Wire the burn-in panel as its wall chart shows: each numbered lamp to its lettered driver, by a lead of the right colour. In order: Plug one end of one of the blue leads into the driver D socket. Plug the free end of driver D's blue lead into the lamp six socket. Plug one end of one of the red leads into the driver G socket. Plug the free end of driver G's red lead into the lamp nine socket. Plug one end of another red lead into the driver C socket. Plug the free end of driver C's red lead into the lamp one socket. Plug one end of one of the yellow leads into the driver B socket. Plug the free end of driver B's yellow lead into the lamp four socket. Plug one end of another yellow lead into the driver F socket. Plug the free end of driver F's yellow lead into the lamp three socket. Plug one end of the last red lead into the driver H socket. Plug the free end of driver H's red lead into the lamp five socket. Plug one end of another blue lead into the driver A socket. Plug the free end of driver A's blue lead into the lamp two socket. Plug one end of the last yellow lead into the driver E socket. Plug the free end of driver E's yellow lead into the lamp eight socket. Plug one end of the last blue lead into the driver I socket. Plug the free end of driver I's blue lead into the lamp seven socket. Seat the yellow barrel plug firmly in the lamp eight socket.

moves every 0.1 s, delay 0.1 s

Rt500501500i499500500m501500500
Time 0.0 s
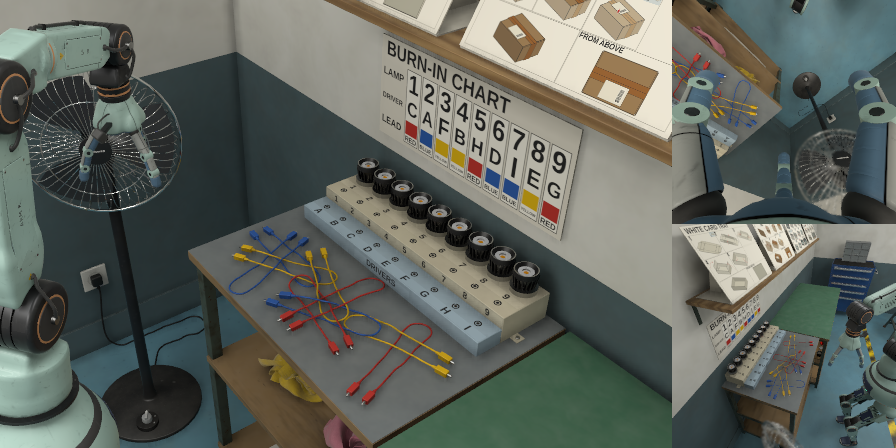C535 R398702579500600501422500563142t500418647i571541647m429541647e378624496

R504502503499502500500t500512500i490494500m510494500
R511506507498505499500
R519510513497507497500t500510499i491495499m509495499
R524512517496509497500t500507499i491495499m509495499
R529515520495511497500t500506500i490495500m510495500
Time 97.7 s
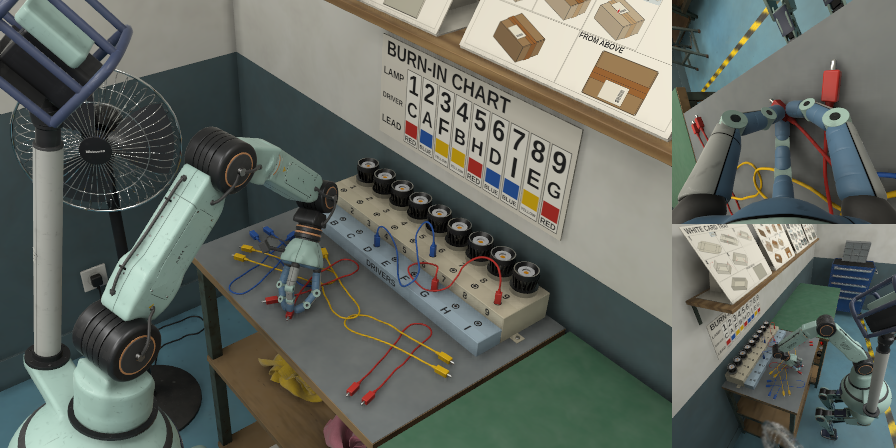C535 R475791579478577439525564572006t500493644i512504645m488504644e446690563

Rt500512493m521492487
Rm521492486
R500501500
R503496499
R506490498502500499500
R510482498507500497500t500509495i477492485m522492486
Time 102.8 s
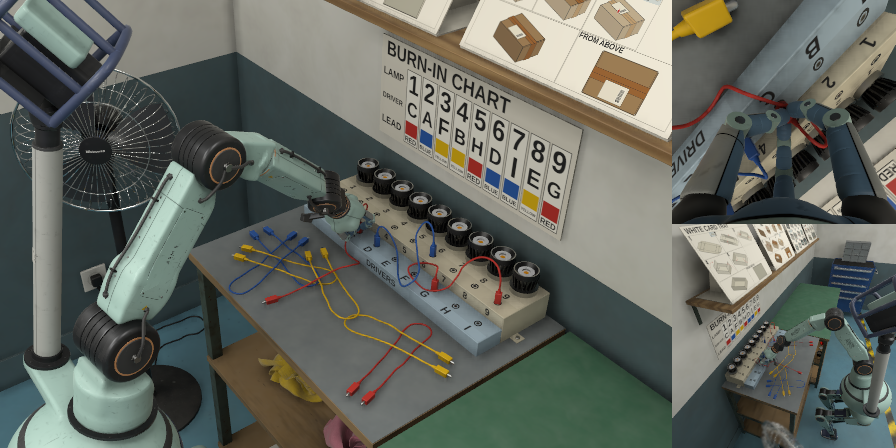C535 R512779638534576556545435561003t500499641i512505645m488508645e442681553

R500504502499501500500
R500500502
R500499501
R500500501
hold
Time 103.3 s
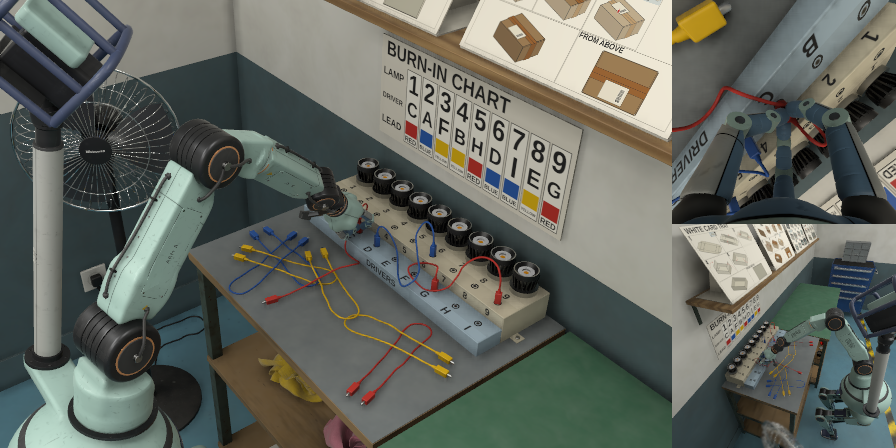C535 R512778639534576555546435561003t500498642i512504645m488507645e442681553

hold
Rt500507495i480492487m520489487
Rt500498500i489497494m511494494
Rt500488504i499503500m501500500
Rt500485505i503505502m497503502
Rt500485504i503506502m497503501
Rt500493502i503506502m497503501
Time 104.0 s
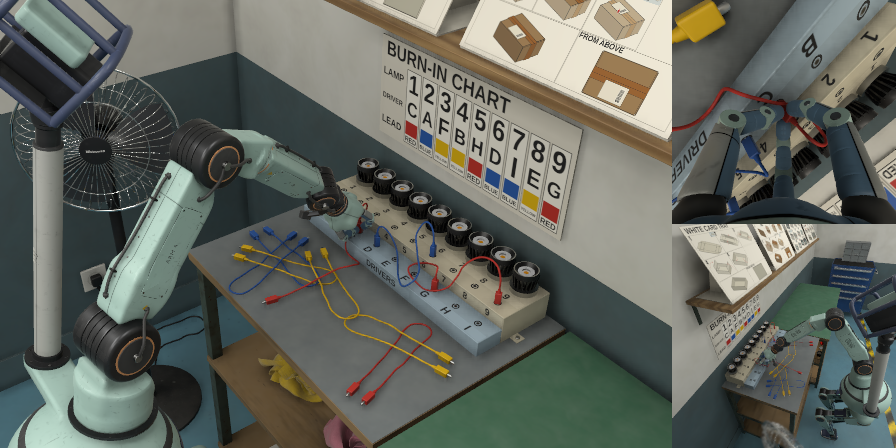C535 R512778639534576555546435561015t500486646i514506646m486508647e442681553

Rt500498500
Ri501501500m500501500
R500498500i500499500m501499500
R499494498
R497489497499500502500
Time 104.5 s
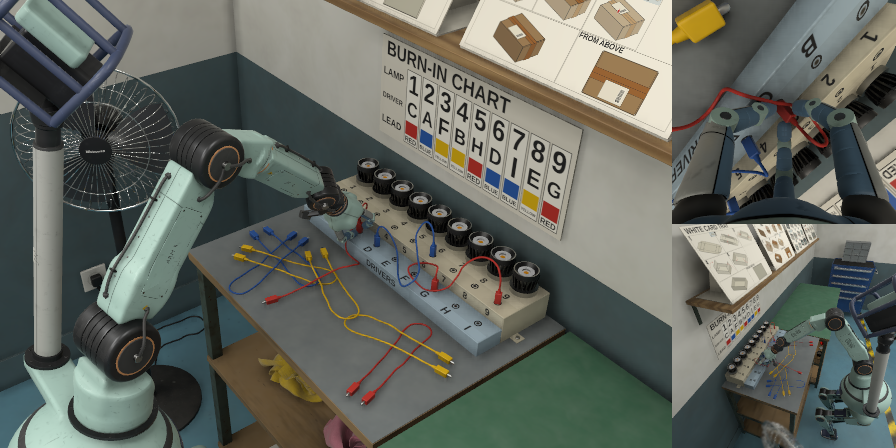C535 R512777639534576555546435561021t500482647i516510647m484509647e441680552

R495486495496502506500
R493485493493503509500
R492484489490505511500
R490484485489506513500
R487485482489506514500
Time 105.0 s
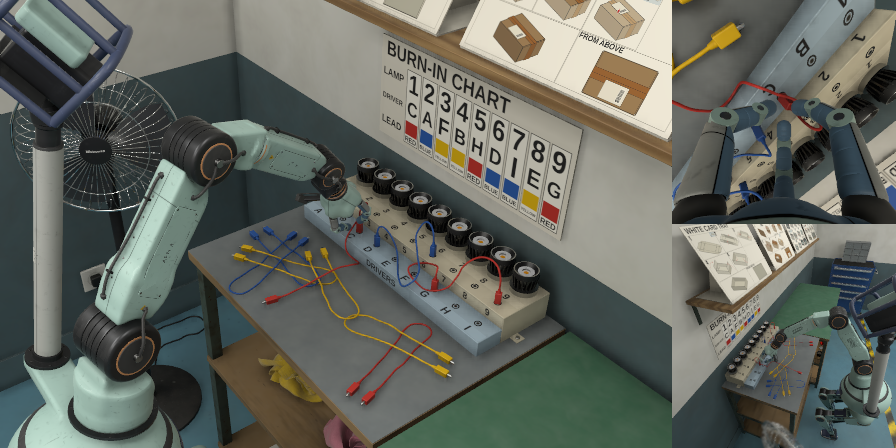C535 R508769633524588542560453565020t500482647i516509647m485509647e439677550

R485488481489505514500
R482490479488505514500
R481494478488505513500
R481496478489505513500
R480499477489505514500
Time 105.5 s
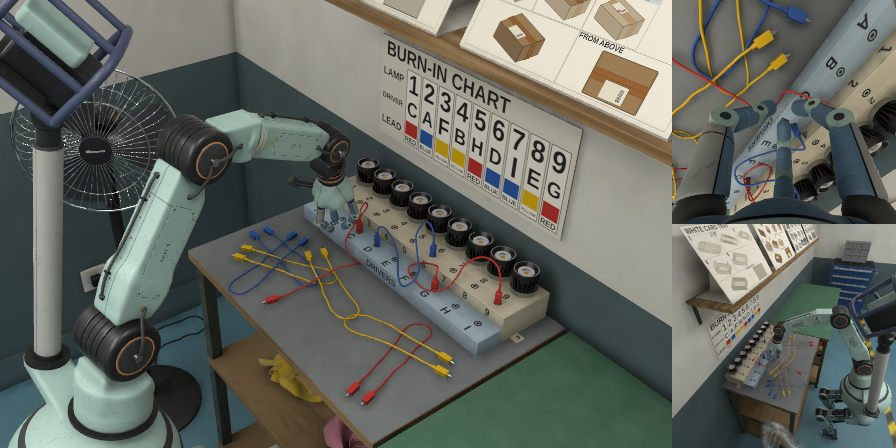C535 R498765621504598521574483565020t500482647i516509647m485509647e438676548

R480501477489505515500
R481504478489505514500
R480506477488505514500
R480507478489505514500
R481509478489505514500
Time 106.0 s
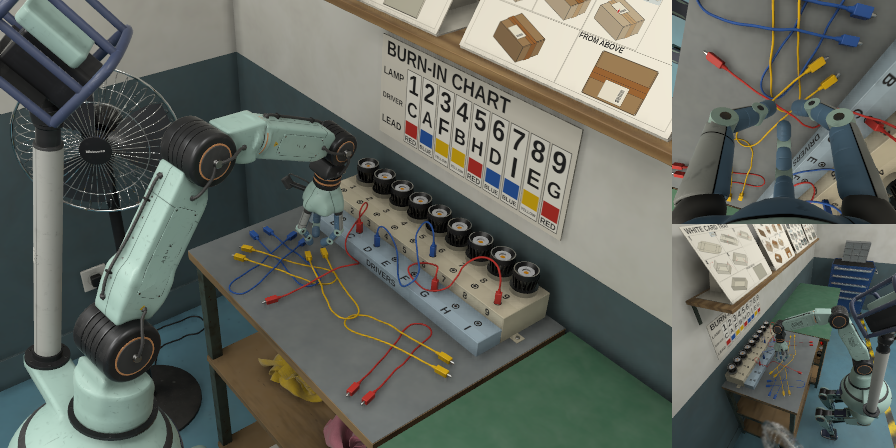C535 R487767607481598502581515557020t500482647i516509647m485509647e440677549

R481512479489505514500
R482513480489505514500
R484514482489505514500
R487515484489506514500
R489515487489506514500
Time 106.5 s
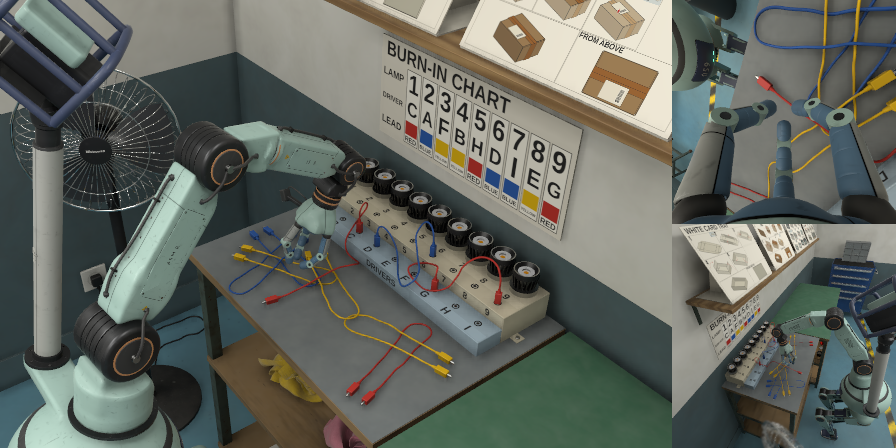C535 R477774596456589486578546542020t500482647i516509647m485509647e446683552

R491516490489505514500
R494515493490504512500
R496513494492504510500
R497509496494503507500
hold
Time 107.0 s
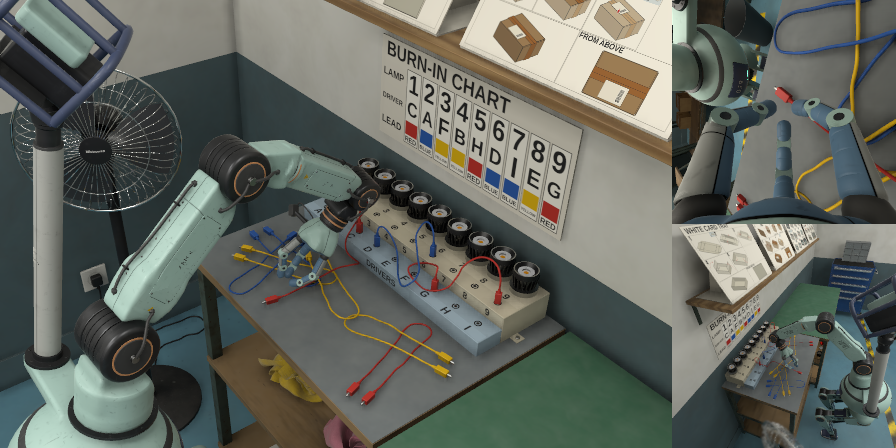C535 R473781592438575476569567527020t500482647i516509647m485509647e454692558

R500501500
hold
hold
R494505498500498500500
R487511495500496500500
R485514494500494500500
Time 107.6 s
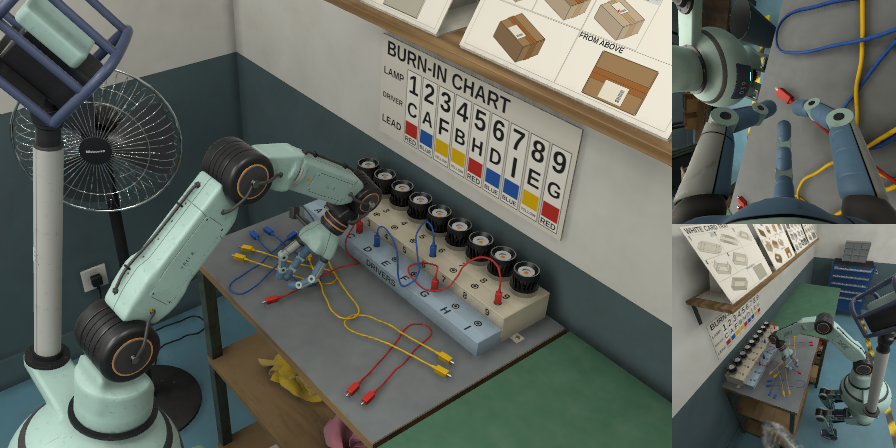C535 R471782591438574475568567528020t500482647i516509647m485509647e453692558

R486515494500493500500
R490515496500495499500
R494513497500497499500
R497510498
R499507499
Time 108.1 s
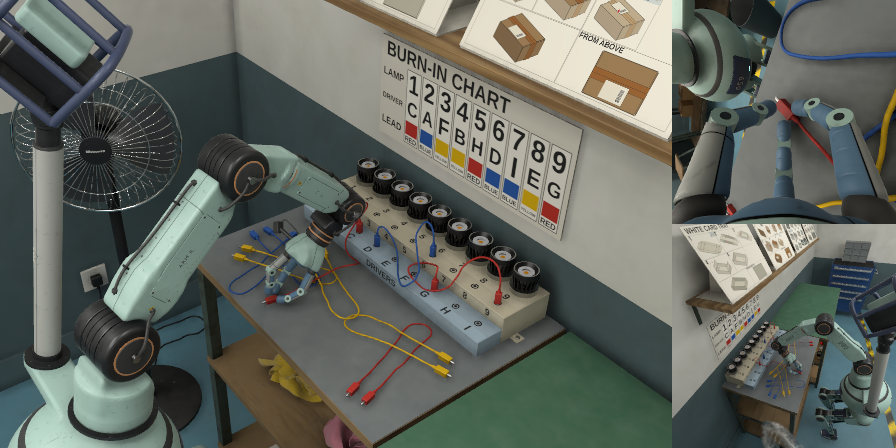C535 R466790589441574469566567534020t500482647i516509647m485509647e452692560

R499504500i500501500
R499503500m499503500
Rt500505500i496500501m504500501
hold
Rt500505500i499502501m501502501
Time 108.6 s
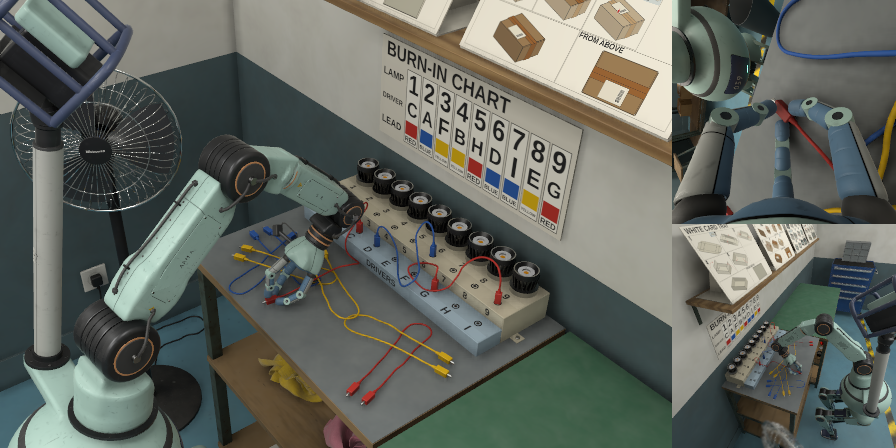C535 R466791589441575469566567534014t500484647i514505646m486505646e452693560

Rt500505500i501504500m499504500
Rt500505500i501504500
Rt500505500
Rt500503498i495500498m506500498
Rt500509494i486494493m515494493
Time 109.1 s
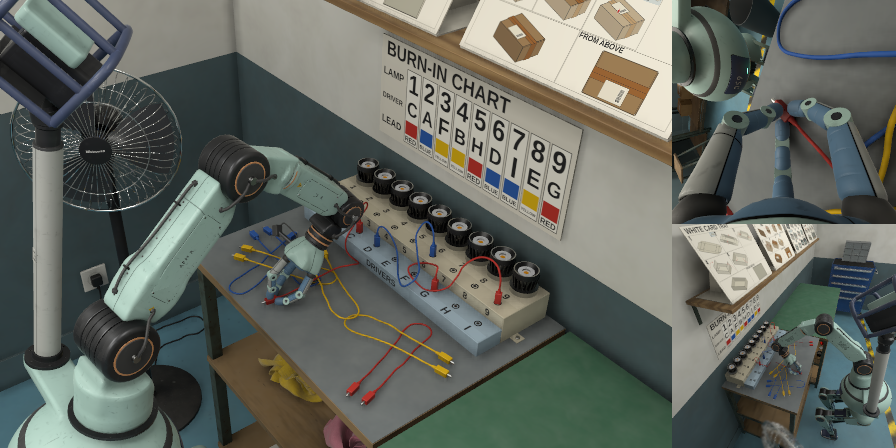C535 R466791589441574469566567534010t500490647i514506646m486506646e452692560

Rt500516489i478489486m523489486
Rt500517490i477489485m523489485
Rt500515491
hold
Ri477491486
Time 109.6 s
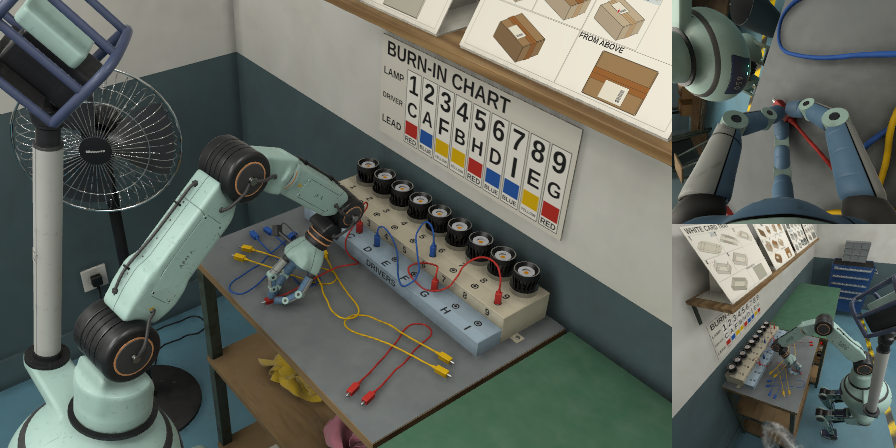C535 R466791589441574469566567534006t500493644i512504645m488504645e453693560

R500502500501500500500
hold
hold
R501495502i477491485m523491485
R502487505500500498500
